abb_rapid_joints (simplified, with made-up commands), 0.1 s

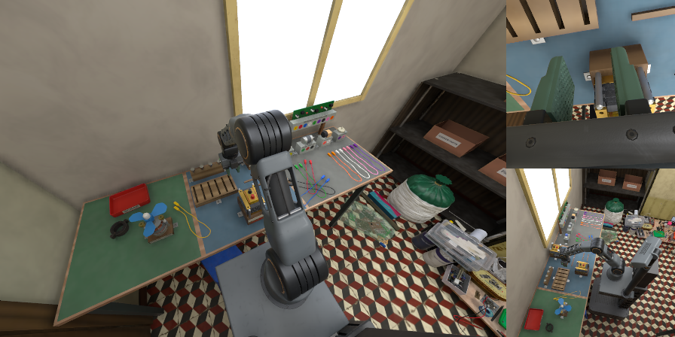R joints -1 33 99 0 49 0, 534 5 159, -1 0 -100, 1 -100 0, 36. Torso joints 517. Base. Camera 11 134 763, 61 -27 -75, -41 -91 0
MoveAbsJ [-0.5,32.9,98.9,0.2,48.7,0.0], v10, fine, tool0;
g_MoveTo 36.4;
Set_torso [516.9];
Set_base [0.0,0.0,0.0];

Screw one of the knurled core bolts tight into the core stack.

MoveAbsJ [-1.6,41.3,86.5,0.3,52.3,1.0], v500, fine, tool0;
